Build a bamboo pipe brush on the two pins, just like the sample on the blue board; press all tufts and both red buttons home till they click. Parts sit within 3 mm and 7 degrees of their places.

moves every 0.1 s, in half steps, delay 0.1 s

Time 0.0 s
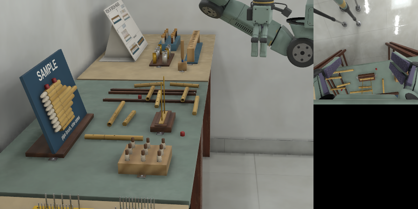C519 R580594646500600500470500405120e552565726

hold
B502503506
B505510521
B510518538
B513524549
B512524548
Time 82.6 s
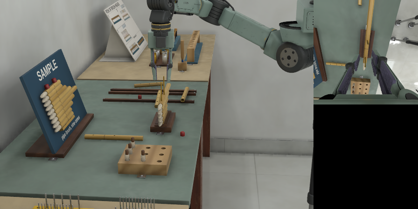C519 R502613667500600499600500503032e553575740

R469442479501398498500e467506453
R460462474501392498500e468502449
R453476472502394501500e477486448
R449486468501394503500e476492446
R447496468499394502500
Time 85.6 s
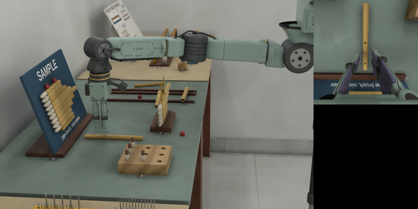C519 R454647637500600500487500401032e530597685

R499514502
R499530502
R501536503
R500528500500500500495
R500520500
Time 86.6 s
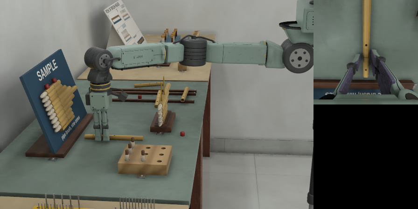C519 R454656638500600500487500401026e529601687

hold
hold
hold
hold
hold
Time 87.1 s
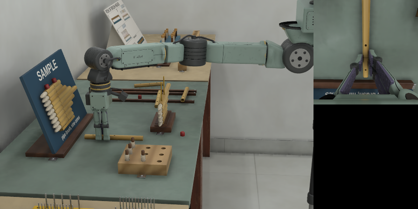C519 R454655637500600500487500401015e529601687

hold
R500486500
R500468500501502503500
R503444497502514507500
R505428491499528515500
R509418480498550525500
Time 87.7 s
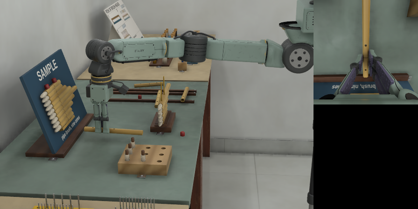C519 R454647637497600501480500402015e530598688

R515420473495568534500
R520424466491576539500e510462541
R521432463484576541500
R523438455478576541500
R528442453474574542500
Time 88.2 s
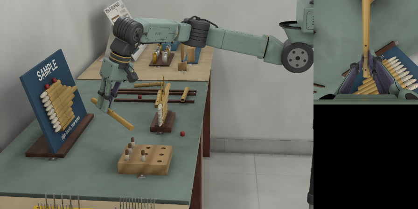C519 R459627629464593505429476433015e532587698

R532446447467572544500
R533448444461570546500
R534454442458566545500e502488475
R535458440451562545500e499494464
R535464438447558546500e497502457
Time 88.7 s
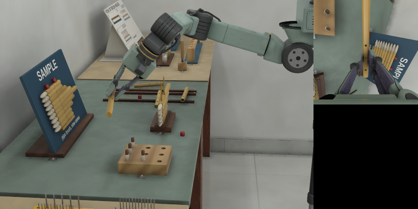C519 R468613614434574509425433499015e533580696

R537468439446554548500
R540474435442548548500
R541480434437544549500
R541488434436538548500e506502430
R542496432433532549500e514486425
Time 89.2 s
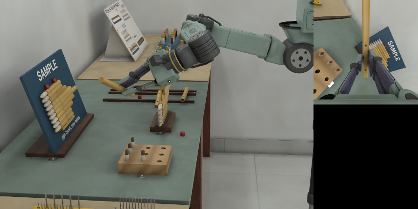C519 R478606597412545512472428564015e533582682

R542504432431526551500e520482420
R541518434427522549500e525486411
R537540440427516548500e530492411
R531558451435508544500e531502413
R521568469451504532500e526512428
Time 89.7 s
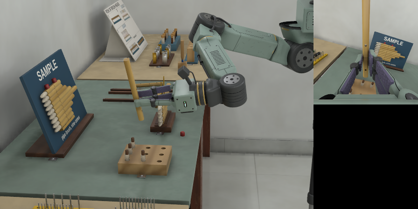C519 R489611580401510514511479597015e539579660

R512568483470500520500e520514447
R504552495487500506500e509514472
R500534500496500501500e502514488
R500516500
R500508500
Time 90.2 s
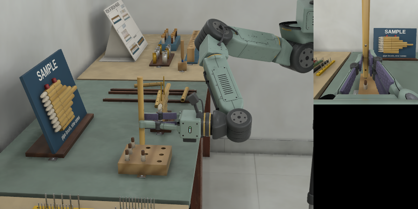C519 R491625577401499514514500599015e543582648

hold
hold
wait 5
R502506501
R502510501
R502514501
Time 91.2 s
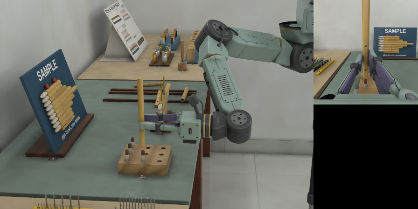C519 R491626577401500513513500599015e543583648

R500514500
R500514500
R500512500
R500512500
R500512500
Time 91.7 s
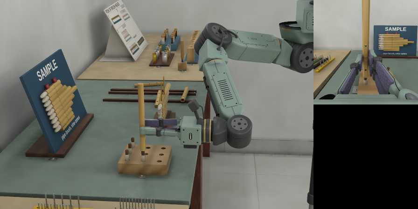C519 R491629577401500513513500599015e542586647

hold
hold
R500500500
hold
R500502500
R500508500e503502492
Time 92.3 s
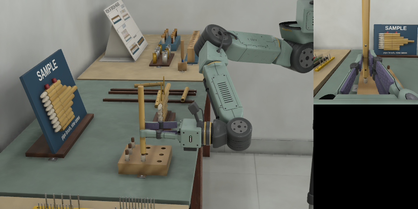C519 R491631577401500513513500599015e542587647

R500514500e506498489
R501514498e508494488
R500510500e508494490
Re504498495
hold
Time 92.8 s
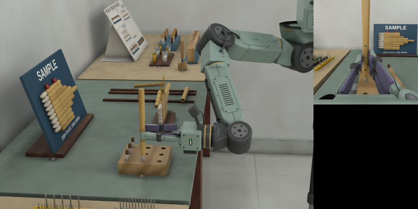C519 R491632577401499514514500599015e544586644

hold
R500494500
R500478500
R500450500
R499430502496502499500
R500410513486502491500
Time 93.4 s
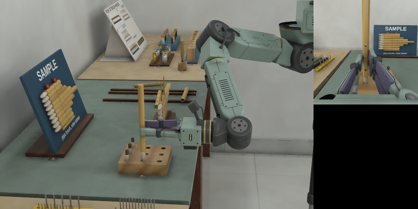C519 R491628577401500513513500599015e544582646

R503400530475502481500
R506400559458506467500e494418599
R509412581445510456500e488434625
R510430598440516453500e473480639
R510444609439522450500e471510638
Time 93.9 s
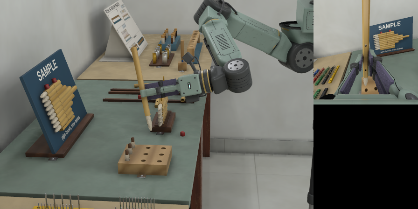C519 R493604588404526513520525595015e543564667

R510460617442530451500
R513468620445536450500
R513480620451540450500e500516608
R512486624454544449500e505522605
R514494623458546448500e510524596
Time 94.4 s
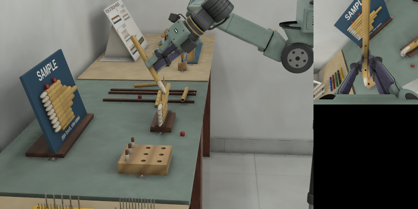C519 R496593618430571510560550563015e539568701

R514504623463550446500e524510594
R513514625470554444500e537494592
R516522623475556443500e543492588
R517538615480552447500e544494578
R514552604486546453500e536506569
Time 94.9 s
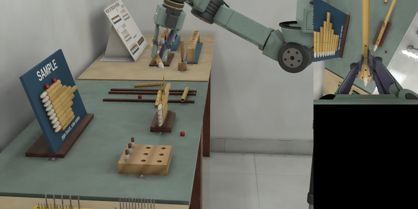C519 R500594650474597504596525512015e546569726

R509560575494532468500e525516552
R504564546497518482500e522506537
R502558520e514504521
R500542506e504508512
R500530500500500500500
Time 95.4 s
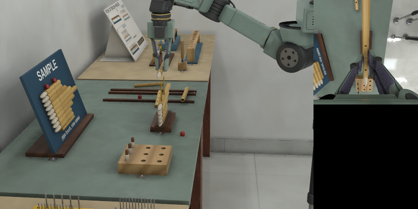C519 R503609668500600501599500487015e553571738

R500522500
R500516500
R500512500
R500512500
R500510500
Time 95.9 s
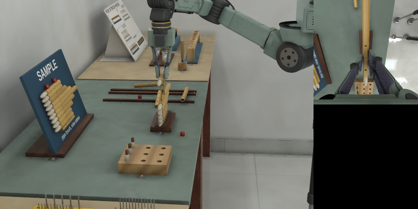C519 R503614668500600501599500487015e553573740

hold
hold
hold
R500520500
R500542500
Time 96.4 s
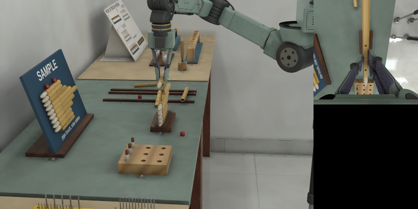C519 R503616668500600501599500487015e553574740

R499558502
R499560502
R500548500
R501530498
R500514500
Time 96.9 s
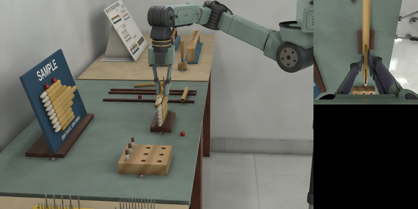C519 R502630668500600501599500487015e552579742

R500506500500500500511
R500502500
hold
hold
hold
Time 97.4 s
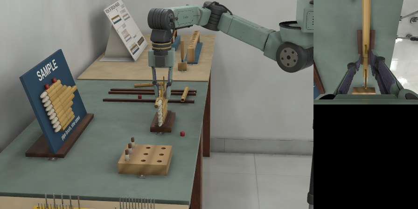C519 R502631668500600501599500487026e552580742

hold
R500484500500500500506
R500468500
R500446500
R501432503e505474491
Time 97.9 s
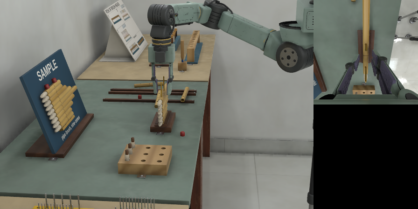C519 R503626668500600501599500487032e552579742

R506428515e511476499
R510434535500502500500
R520454568
R531478597
R537504616501502498500
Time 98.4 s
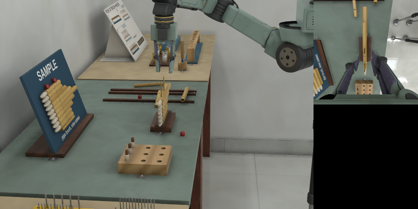C519 R506610678499600500599501486032e558572745

R538522620e588516578
R539538623500502500500e601514576
R538546620500502500500
R537554618501504498500
R536564613e592528547
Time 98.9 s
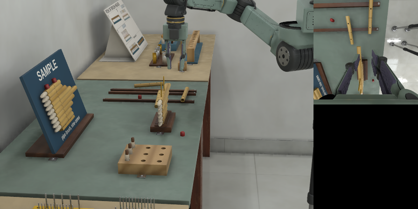C519 R516618710499600500599501484032e582577765

R536572609501502498500e595518538
R532576599500502500500
R523572571
R513566544
R506550519
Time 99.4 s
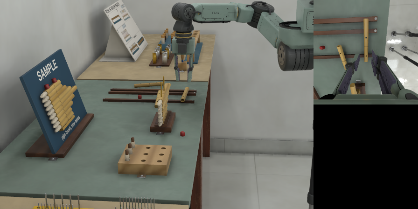C519 R524638735500600499598500482032e603586775

R503534505
R500520500
R500512500
hold
hold
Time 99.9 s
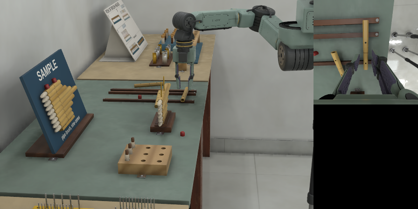C519 R524645736500600500598500482032e605590776

hold
R500514500
R499530502500498500500
R499536502
R500530500500498500495
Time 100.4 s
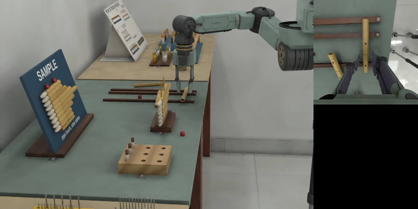C519 R524649736500600500599500483032e605591777

R501522498
R498512499
hold
R500502500
R500500500500500500473
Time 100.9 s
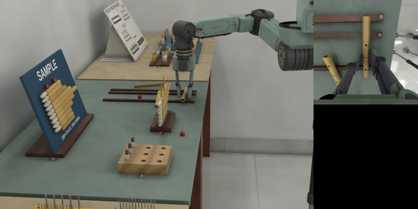C519 R524653736500600500599500484027e605594777

hold
R500500500
hold
hold
hold
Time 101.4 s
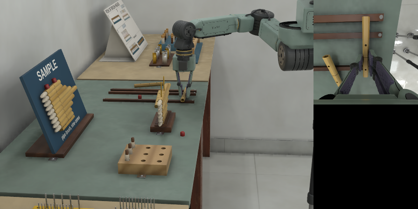C519 R524653736500600500599500484015e605594777

hold
hold
R500486500
R501468496
R504448480501496504500
R508436456501490509500
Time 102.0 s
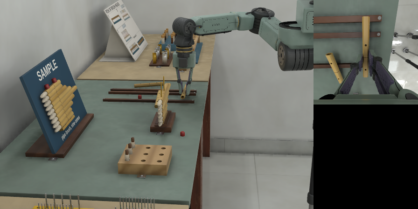C519 R524648735500600500599500484015e605592777

R511434422506480521500e500472494
R512436392509468530500e494476494
R509444372512458540500e480474489
R501452363515454543500e459468482
R493460361522452543500e432456471
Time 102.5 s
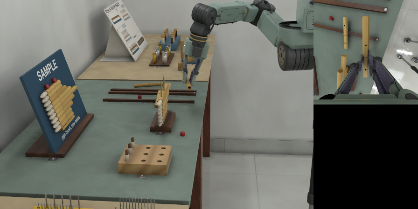C519 R527632710473596505596526511015e604584775

R486464356525452544500e404448453
R478468356529456545500e371456432
R473472358532458544500e363444404
R468474361534462543500e373420374
R464476366537464542500e377436356
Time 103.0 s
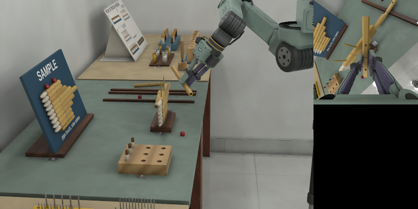C519 R522623673435575510566550556015e576570759

R457478374540470539500e383468350
R452482377542472539500e385510346
R445484374546476540500e390544343
R438488370549478542500e418530334
R433494372552482540500
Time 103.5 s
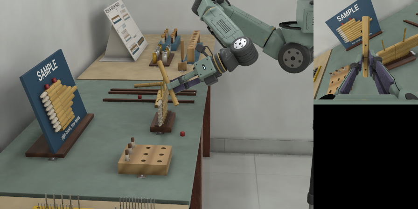C519 R509618638410542513531538587015e545566719

R427494377552486540500
R421500383549490537500
R416510392542492531500
R424522412530494523500
R440532438517498512500
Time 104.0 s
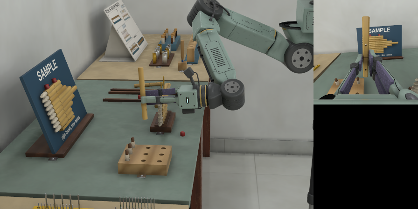C519 R489618607401505514515505599015e539568677

R463536467509498505500
R480538489e499516477
R493532502e503504484
R499524502
R499520502
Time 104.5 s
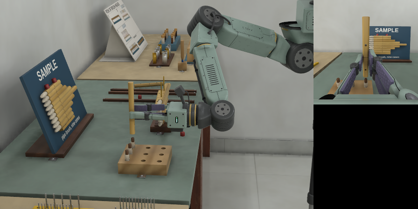C519 R483627600401500513513500599015e538575666

R497516503
R497514501
R500512500
R500510500
hold
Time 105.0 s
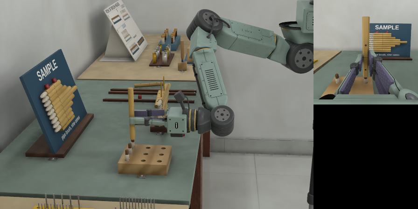C519 R483631600401500513513500599015e537578665

hold
R500502500
R500508500
R500514500
R500514500
R500510500
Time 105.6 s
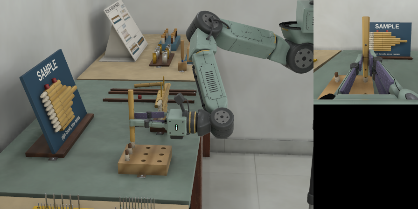C519 R483632600401500514514500599015e537579665

hold
R500508500
hold
hold
R500494500
R500478500
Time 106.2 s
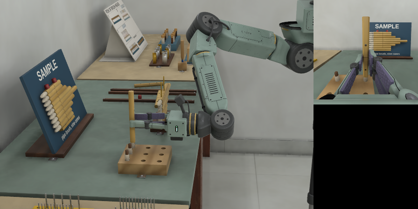C519 R483633600401499514514500599015e537580665

R500450500
R501430503496500499500
R501414511485502489500e516438541
R504406518472504478500e508446570
R510412535458506467500e498472596
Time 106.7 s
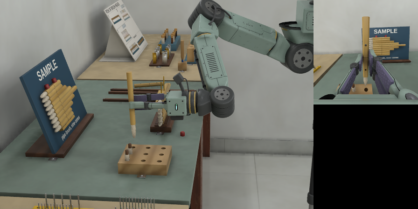C519 R483616602401507514514506599015e539570670

R513422549447510462500e488506612
R515434564442516458500e489522610
R517442575441522455500
R519452582444528454500
R522464587447532451500e509510581
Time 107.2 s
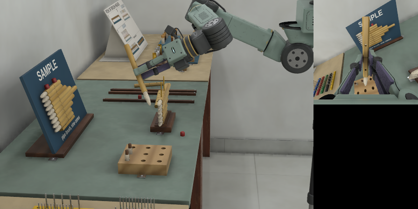C519 R488597617414550512537544582015e538569698

R524476592451536450500
R527482595456540449500
R527494597460546449500e520504566
R527502595465548448500e534484568
R528510594469550448500e539478566
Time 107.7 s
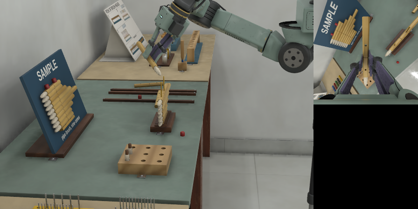C519 R495592642449586507580544540015e541573718

R528520594473552447500e539486561
R525538589480552447500e533496553
R524552582485550451500e530504550
R516562560491538463500e523504539
R510566535497522478500e512512527
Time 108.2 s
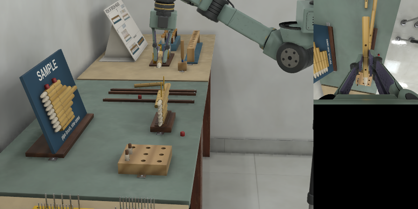C519 R502600665493600500599507493015e551570735

R505558516499510489500
R503544505
R500532500
R500524500
R500518500
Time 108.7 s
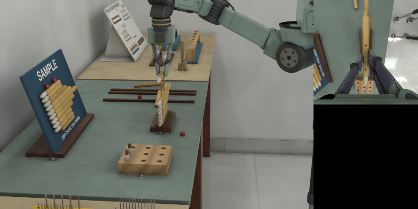C519 R503612668500600500599500486015e552574740

R499512502
R500510500
R500510500
R500508500
hold
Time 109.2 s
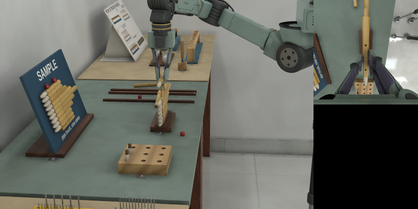C519 R503616668500600500599500486015e552575740

hold
hold
R500512500
R500528500
R500540500
R500544500
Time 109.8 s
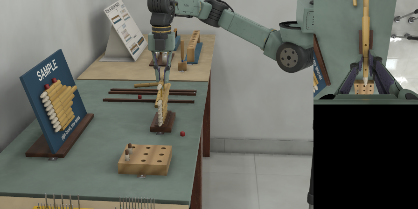C519 R503619668500600500599500486015e552577741

R500538500
R500524500
R500514500
R500508500500500500511
hold
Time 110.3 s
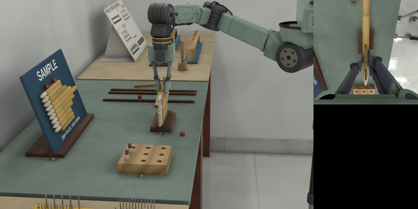C519 R503627668500600500599500486015e552580742

hold
hold
hold
hold
R500490500500500500506
R500476500
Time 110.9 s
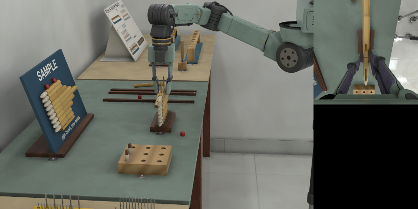C519 R503627668500600500599500486026e552581742

R500460500e500488494
R499448502
R497434514500504500500
R497424535500510500500
R492432569500520500500
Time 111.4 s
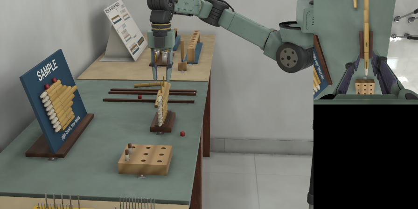C519 R502614670500600500599500484032e553576741

R488452599500530500500
R485478621501536498500e549498550
R484496632501540498500e550510552
R482512635500542500500e550516552
R484522636502542501500e552508547
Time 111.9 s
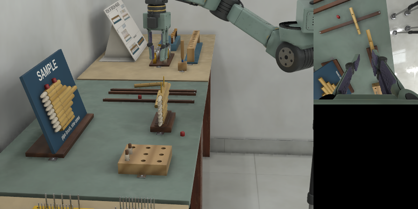C519 R499605699500600499589500455032e564572751

R485530634502542501500e556488535
R485536634503544499500e551492530
R484538630500542500500
R484544630500542500500
R484550630502542501500
